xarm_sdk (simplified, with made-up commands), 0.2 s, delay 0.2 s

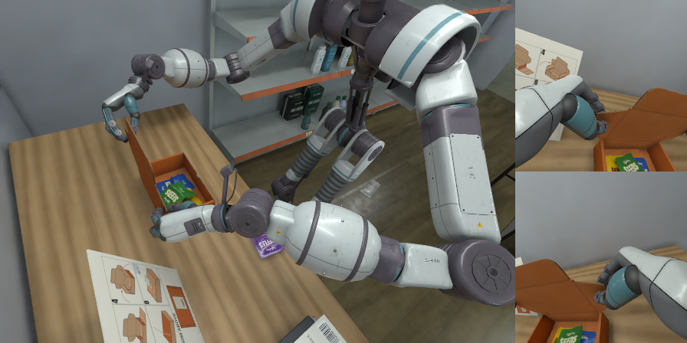R 723 -234 959, 11 78 -62, 99 -15 -2, 3, tips 21 44 153, 30 69 155, 6 66 155. L 719 93 959, 11 -77 -62, -99 -16 3, 6, tips 22 -42 153, 30 -68 155, 5 -68 154. Base. Camera 804 499 1562, -45 -51 -73, -83 54 14
right.set_servo_cartesian([722.5, -234.4, 959.4, -178.4, -51.7, 80.3])
right.set_gripper_position(22)
right.move_thumb(21.2, 44.0, 153.3)
right.move_index(29.9, 68.6, 154.6)
right.move_middle(6.2, 66.4, 155.1)
left.set_servo_cartesian([719.3, 92.7, 959.0, 177.3, -51.4, -78.4])
left.set_gripper_position(40)
left.move_thumb(21.8, -42.1, 152.8)
left.move_index(30.0, -68.2, 154.7)
left.move_middle(5.5, -67.8, 154.3)
base.move(0.0, 0.0, 0.0)

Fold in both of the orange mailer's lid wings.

right.set_servo_cartesian([719.6, -233.9, 958.8, -178.0, -51.3, 74.6])
right.set_gripper_position(0)
right.move_thumb(22.7, 59.2, 148.3)
right.move_index(29.3, 59.2, 151.0)
right.move_middle(6.1, 60.3, 152.0)
left.set_servo_cartesian([716.1, 91.5, 959.1, 177.2, -51.4, -72.9])
left.set_gripper_position(0)
left.move_thumb(21.8, -47.8, 151.1)
left.move_index(29.5, -61.8, 152.8)
left.move_middle(5.9, -64.3, 153.3)
base.move(0.1, -0.1, 0.0)
